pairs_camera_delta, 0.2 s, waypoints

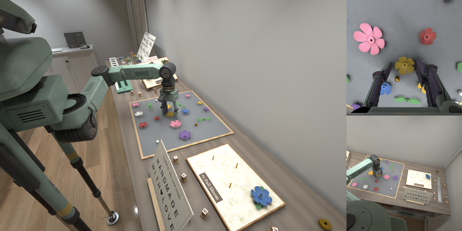R -17 -15 907, 4 81 59, -85 -29 45, 59. Base. Camera 1406, -4 -81 -58

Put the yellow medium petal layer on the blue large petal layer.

position x=+0 y=+0 z=+0 grip=-14 | base forward=+0 left=+0 turn_left=+0.0
